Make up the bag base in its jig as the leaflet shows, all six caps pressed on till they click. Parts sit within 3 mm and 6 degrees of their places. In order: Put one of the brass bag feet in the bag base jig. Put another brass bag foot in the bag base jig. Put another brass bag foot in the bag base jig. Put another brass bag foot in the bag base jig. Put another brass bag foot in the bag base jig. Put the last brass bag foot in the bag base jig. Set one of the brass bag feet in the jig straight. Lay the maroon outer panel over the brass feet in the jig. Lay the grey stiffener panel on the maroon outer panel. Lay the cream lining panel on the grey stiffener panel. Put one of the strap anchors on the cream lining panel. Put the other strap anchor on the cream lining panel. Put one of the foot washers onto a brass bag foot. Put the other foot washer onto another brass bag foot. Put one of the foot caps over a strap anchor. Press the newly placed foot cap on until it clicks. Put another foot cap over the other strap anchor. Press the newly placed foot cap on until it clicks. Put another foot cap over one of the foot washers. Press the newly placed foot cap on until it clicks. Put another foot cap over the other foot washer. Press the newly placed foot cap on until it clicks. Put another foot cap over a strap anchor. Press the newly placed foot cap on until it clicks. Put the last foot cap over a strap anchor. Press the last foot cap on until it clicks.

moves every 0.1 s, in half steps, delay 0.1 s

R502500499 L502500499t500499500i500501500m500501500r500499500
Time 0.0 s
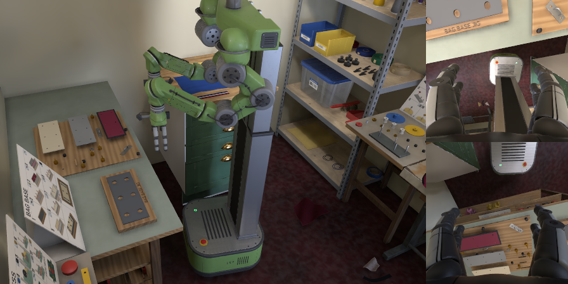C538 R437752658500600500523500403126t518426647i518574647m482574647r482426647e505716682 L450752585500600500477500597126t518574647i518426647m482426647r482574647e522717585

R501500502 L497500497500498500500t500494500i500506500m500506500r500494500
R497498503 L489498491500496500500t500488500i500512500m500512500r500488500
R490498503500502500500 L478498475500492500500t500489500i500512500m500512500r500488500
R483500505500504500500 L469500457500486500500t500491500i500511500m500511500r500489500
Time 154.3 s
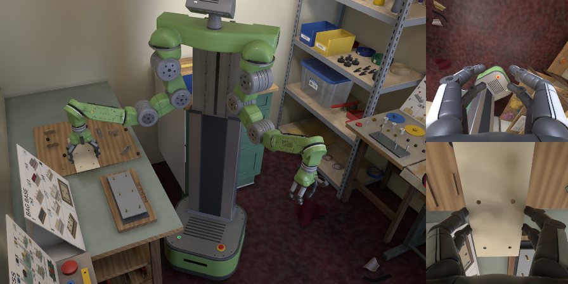C538 R365783585499600501590501544094t518444648i518554647m482554647r482444646e432740616 L602774524500600500428500431040t518528647i518472646m482472646r482528646e562737584

R583502427
R583502425
R582500423
R580502423
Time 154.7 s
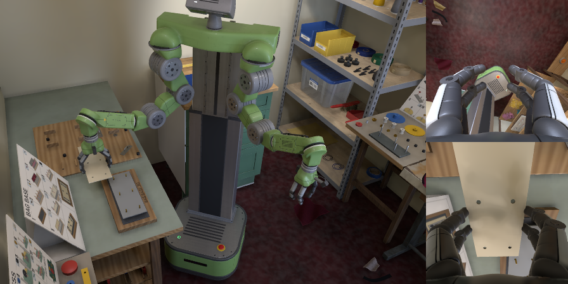C538 R382783569499600501590501544094t518444648i518554647m482554647r482444646e440742614 L602774524500600500428500431040t518528647i518472646m482472646r482528646e562737584

R580504423
R579504428
R571506436
R562508447
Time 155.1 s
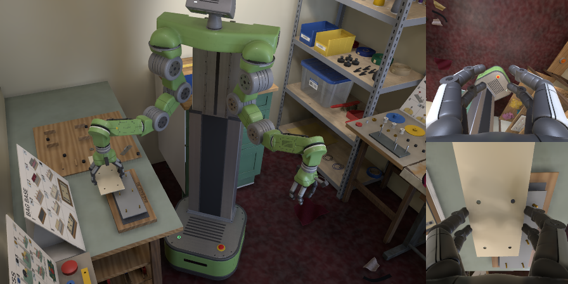C538 R398784553499600501590500544094t518444648i518554647m482554647r482444646e444743611 L602774524500600500428500431040t518528647i518472646m482472646r482528646e562737584

R544508463
R525506478
R510504493
R502500499500500500500
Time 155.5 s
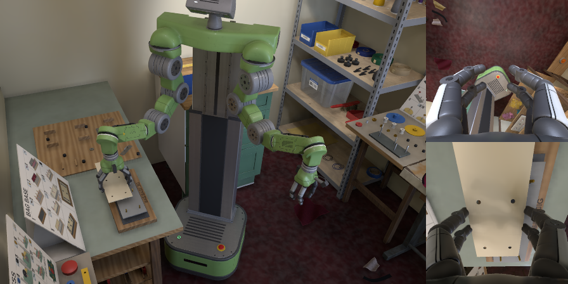C538 R406786545499600501590500544094t518444648i518554647m482554647r482444646e445745608 L602774524500600500428500431040t518528647i518472646m482472646r482528646e562737585

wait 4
R499500502
hold
R499500502
hold
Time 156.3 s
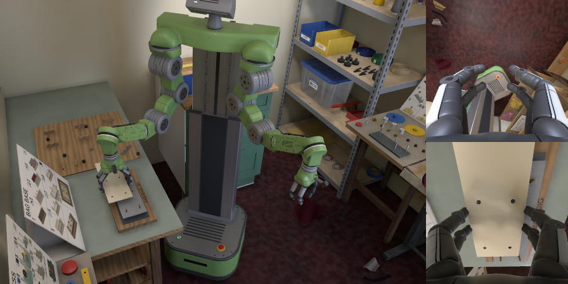C538 R406786545499600501590500544094t518444648i518554647m482554647r482444646e445745608 L602774524500600500428500431040t518528647i518472646m482472646r482528646e562737585

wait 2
R506498498
R512500492
R522502483
R533502476
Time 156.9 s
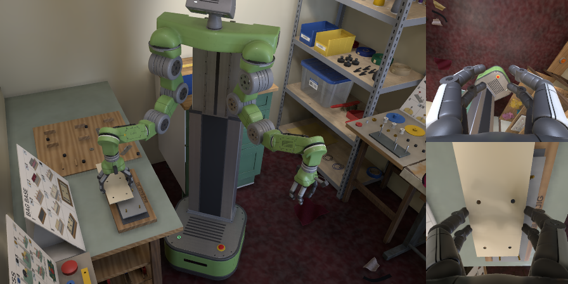C538 R408786544499600501590500544094t518444648i518554647m482554647r482444646e445745608 L602774524500600500428500431040t518528647i518472646m482472646r482528646e562737585

R543502467
R550502463
R548502466
R539502470
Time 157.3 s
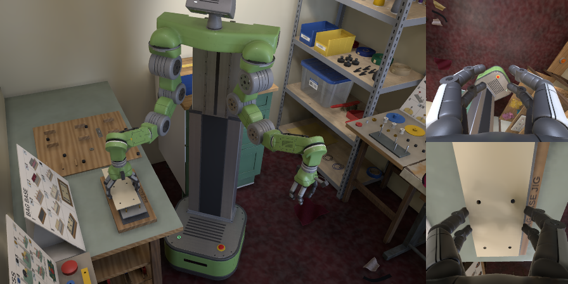C538 R417787537499600501590500544094t518444648i518554647m482554647r482444646e446746605 L602774524500600500428500431040t518528647i518472646m482472646r482528646e562737585

R528502480
R516502489
R507504496
R501506502
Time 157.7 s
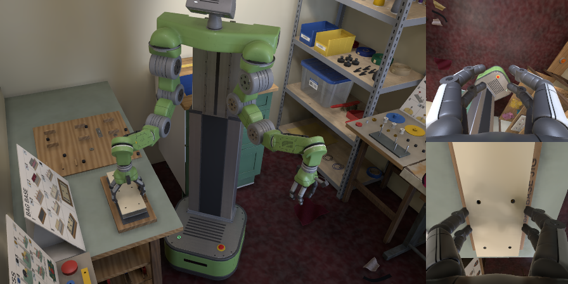C538 R422788532499600501590500544094t518444648i518554647m482554647r482444646e447747602 L602774524500600500428500431040t518528647i518472646m482472646r482528646e562737585

R499512502
R499514502
R501514502
R501512502
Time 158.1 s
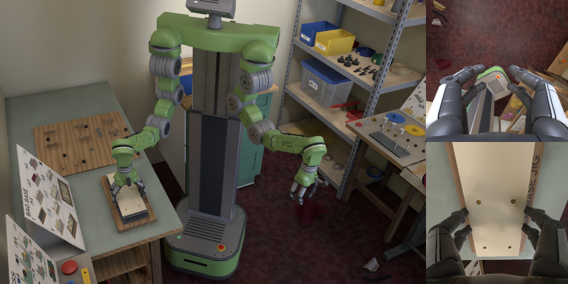C538 R422791532499600501590500544094t518444648i518554647m482554647r482444646e447748602 L602774524500600500428500431040t518528647i518472646m482472646r482528646e562737585

R501508502
R499504502
R499504502
hold
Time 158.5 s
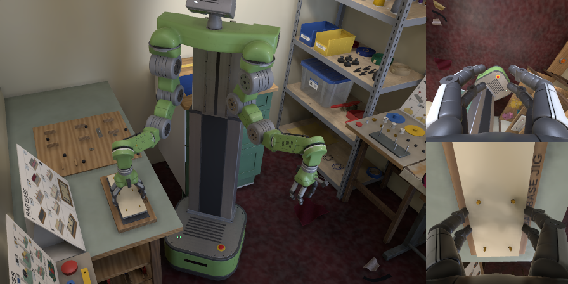C538 R423792532499600501590500544094t518444648i518554647m482554647r482444646e447749602 L602774524500600500428500431040t518528647i518472646m482472646r482528646e562737585

hold
Rt500514501i500473499m500472499r500531499
Rt500505501i500491501m500490501r500510501
Rt500499500i500501500m500501500r500499500
Rt500499500i500501500m500501500r500499500
Rt500499500i500502500m500502500r500499500
Rt500498500i500502500m500502500r500498500
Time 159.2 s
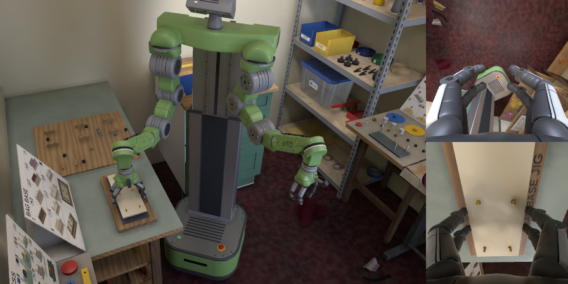C538 R422793532499600501590500544098t518442648i518556647m482556647r482442646e447749602 L602774524500600500428500431040t518528647i518472646m482472646r482528646e562737584

Rt500495499i500505500m500505500r500495500
Rt500494499i500507500m500507500r500493500
Rr500495501
hold
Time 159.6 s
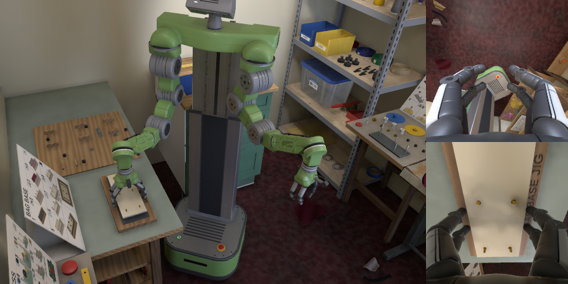C538 R422793532499600501590500544107t518437647i518561647m482561647r482438646e447749603 L602774524500600500428500431040t518528647i518472646m482472646r482528646e562737585

hold
Rr500501500
R501498502
R501490502
R501482502
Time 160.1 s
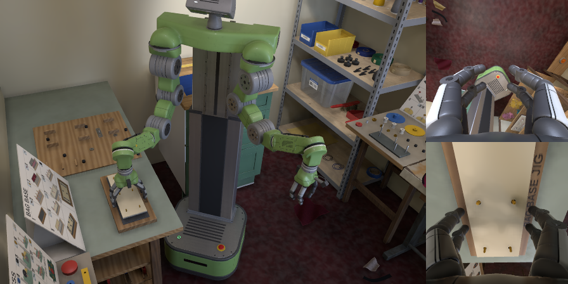C538 R422793532499600501590500544112t518435647i518564647m482564647r482436647e447749603 L602774524500600500428500431040t518528647i518472646m482472646r482528646e562737585

R499468502
R499460502t500503500i500499500m500498500r500502500
R501466502t500509500i500493500m500492500r500508500
R501476502t500512500i500490500m500489500r500511500
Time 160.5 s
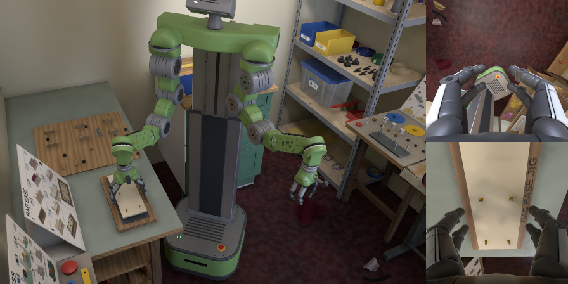C538 R422787532499600501590500544112t518436647i518564647m482563647r482436647e447746602 L602774524500600500428500431040t518528647i518472646m482472646r482528646e562737585

Rt500510500i500490500m500489500r500511500
R499496502t500506500i500490500m500489500r500511500
Rt500504500i500490500m500489500r500511500
Rt500505500i500489500m500489500r500511500
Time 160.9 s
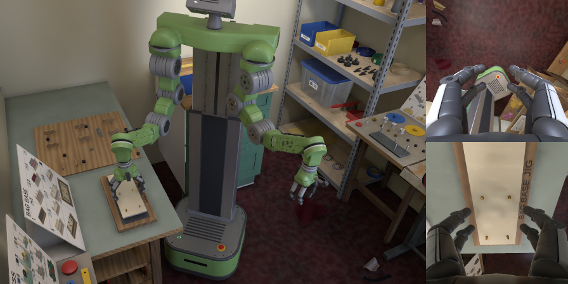C538 R423784533499600501590500544088t518448647i518552647m482551647r482449647e447744601 L602774524500600500428500431040t518528647i518472646m482472646r482528646e562737585

Rt500507500i500489500m500489500r500511500
Rt500508500i500489500m500488500r500512500 B500502500
Rt500508500i500488500m500488500r500512500 B500510501
Rt500508500i500488500m500488500r500512500 B499523501
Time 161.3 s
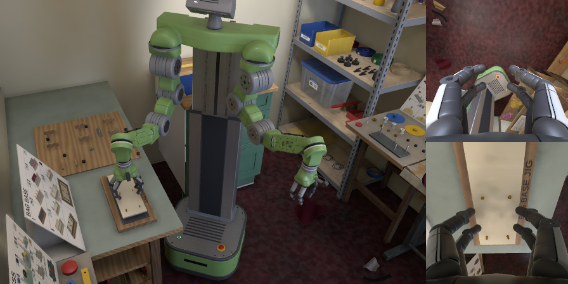C538 R423784533499600501590500544067t518456647i518539647m482537647r482462647e447744601 L602773524500600500428500431040t518528647i518472646m482472646r482528646e562737584

Rt500511500i500487500m500487500r500513500 B499536501
Rt500512500i500487500m500488500r500512500 B499546501
Rt500512500i500494500m500494500r500506500 B499552502
Rt500512500i500494500m500496500r500505500 B498553502
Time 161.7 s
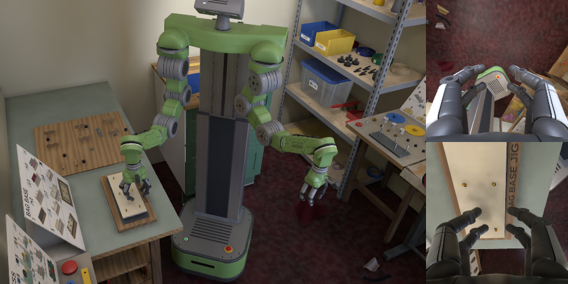C538 R435784529500600501590500544040t518468647i518524647m482522647r482477647e460744598 L615773521500600499428500431040t518528647i518472646m482472646r482528646e575738581

Rt500502500i500495499m500495499r500504499 B499549502
Rt500507497i500485495m500486495r500514495 B499541502
Rt500503500i500499500m500499500r500501500 B499529501
Rt500505499i500495498m500496498r500505498 B499514500
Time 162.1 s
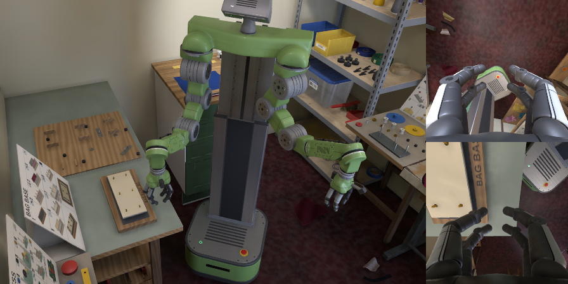C538 R458783524499600501589501545022t518477646i518516646m482515646r482485646e481744593 L637774517499600500428499430040t518528647i518472646m482472646r482528646e596737577

Rt500497501i500506502m500507502r500494502
Rt500501501
hold
Rm500502501
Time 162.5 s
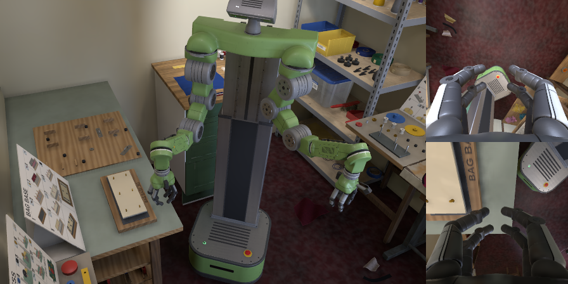C538 R460784524499600501590500545021t518479646i518516646m482516646r482484646e484744592 L639773517500600500428500430040t518528647i518472646m482472646r482528646e599737577

R508496500
hold
hold
hold
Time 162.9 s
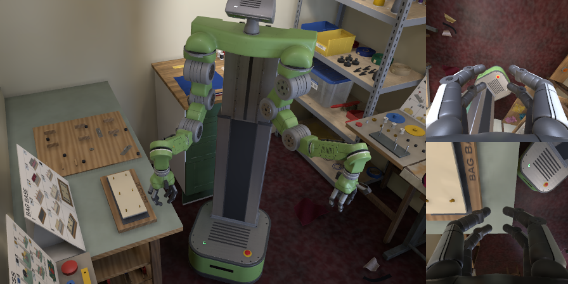C538 R461784523499600501589500545020t518482647i518518647m482518647r482482646e484744592 L640774516500600500429500430040t518528647i518472646m482472646r482528646e599737577

hold
R490500509500502500500
R482498516500504500500
R464498529500508500500e495492518
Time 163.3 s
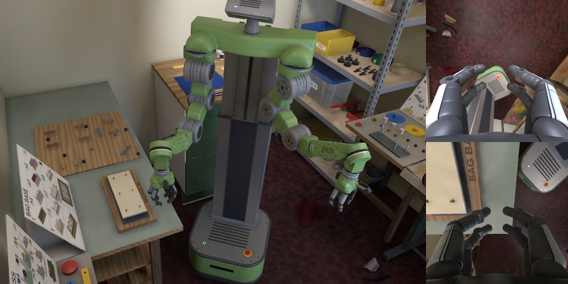C538 R460784524499600501590500544020t518482647i518518647m482518647r482482646e484744593 L640773516500600500428500430040t518528647i518472646m482472646r482528646e599737577

R448498544500512500500
R431498557500516500500
R419500566500518500500
R416500571500520500500
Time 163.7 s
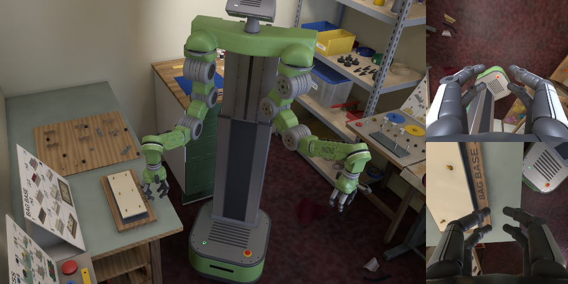C538 R450784532500600501593500537020t518482647i518518647m482518647r482482646e483743597 L640774516500600500428500430040t518528647i518472646m482472646r482528646e599737577

R417500573500520500500
R419500575501522502500
R422500576501522502500
R425498579501520502500
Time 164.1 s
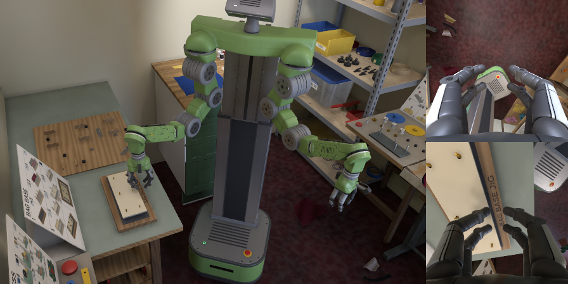C538 R432784547500600500598500522020t518482647i518518647m482518647r482482646e480744603 L640774517500600500428500430040t518528647i518472646m482472646r482528646e599737577

R428498583500520500500
R433500587502522499500
R439500592502522501500
R446500594501522502500
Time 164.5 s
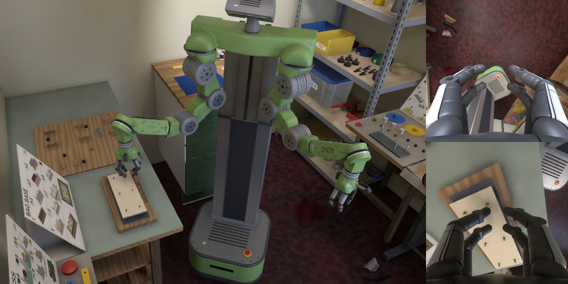C538 R417784564501600500600499507020t518482647i518518647m482518647r482482646e477743606 L640774517500600500428500430040t518528647i518472646m482472646r482528646e599737577

R451500597501522502500
R456500602502520501500
R463500604502520501500
R472500606500520500500
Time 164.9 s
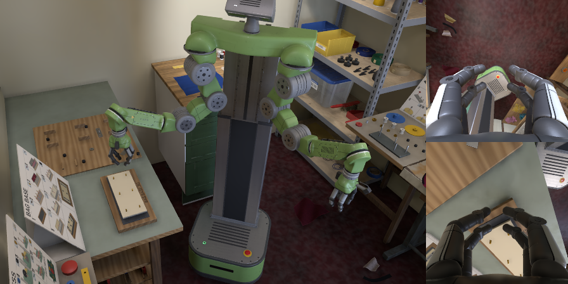C538 R406784585500600500600500491020t518482647i518518647m482518647r482482646e475743611 L640773517500600500428500430040t518528647i518472646m482472646r482528646e599737577

R480502607500522500500
R489508609502522499500
R494512605502520501500
R497514594502518501500
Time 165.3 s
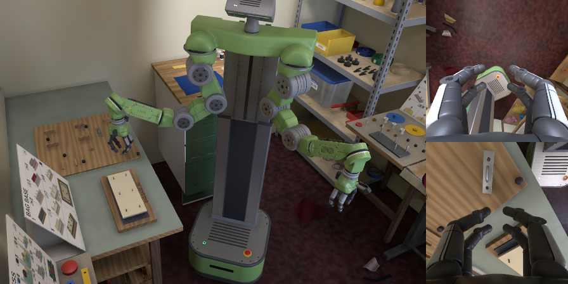C538 R402785607501600499597499476020t518482647i518518647m482518647r482482646e475743615 L640773517500600500428500430040t518528647i518472646m482472646r482528646e599737577

R501516577502516499500
R502518551502510499500
R500516529
R501510510501502502500
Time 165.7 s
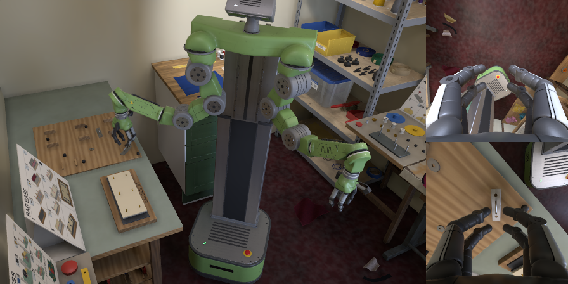C538 R402788624501600499594499465020t518482647i518518647m482518647r482482646e475745618 L640773517500600500428500430040t518528647i518472646m482472646r482528646e599737577

hold
hold
hold
R501500502
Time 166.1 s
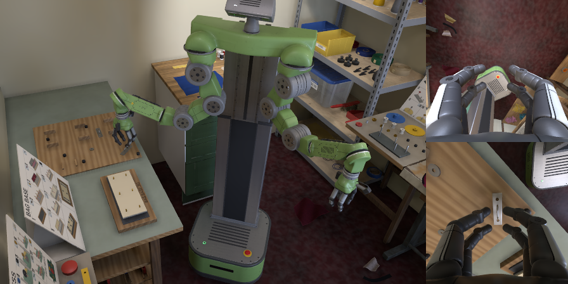C538 R402789625500600500593500464020t518482647i518518647m482518647r482482646e476745618 L640773517500600500428500430040t518528647i518472646m482472646r482528646e599737577

hold
R500506500
R502514499
R502524499
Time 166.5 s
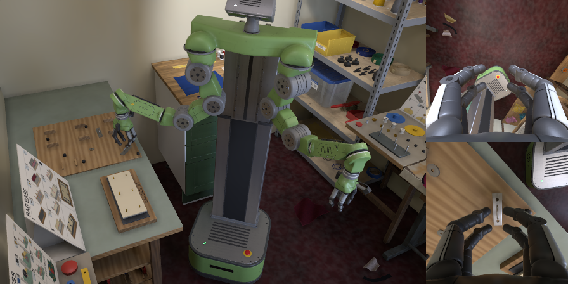C538 R402791625500600500593500464020t518482647i518518647m482518647r482482646e476746618 L640773517500600500428500430040t518528647i518472646m482472646r482528646e599737577

R501530502500500500500
R501530502
R500528500
R502522499
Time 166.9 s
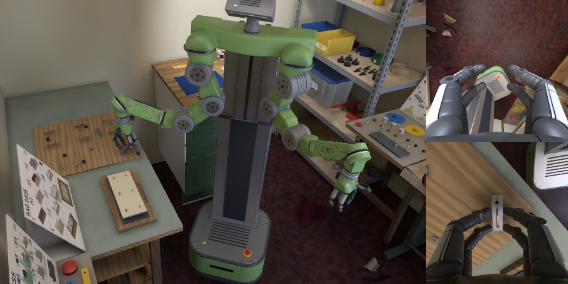C538 R402797625500600500593500464020t518482647i518518647m482518647r482482646e477748618 L640773517500600500428500430040t518528647i518472646m482472646r482528646e599737577

R502514501500500500500
hold
R501502502
Rt500503500i500497500m500497500r500502500
Rt500505500i500495500m500495500r500504500
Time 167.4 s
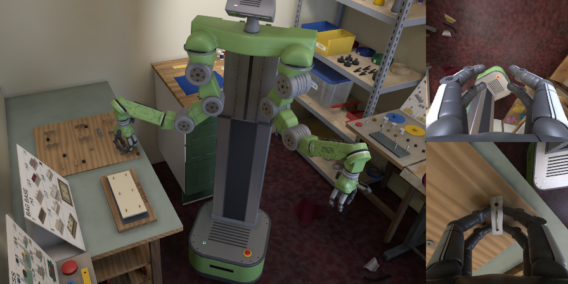C538 R402799625500600500593500464020t518482647i518518647m482518647r482482646e477750618 L640774517500600500428500430040t518528647i518472646m482472646r482528646e599737577

Rt500505500
Rt500505500i500495500m500495500r500505500
Rt500500499i500499500m500499500r500505500
Rr500505500
Rt500499500r500506500
Ri500500499
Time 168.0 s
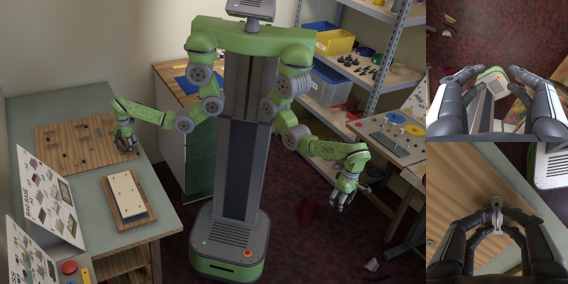C538 R402799625500600500593500464013t518486646i518515647m482515647r482487647e477750618 L640774517500600500428500430040t518528647i518472646m482472646r482528646e599737577

Rt500499500r500507499
Rr500508499
Rt500502499i500498499m500496499r500504498
Rt500506498i500492498m500491497r500508496
Rr500508496
Rt500504499i500492498
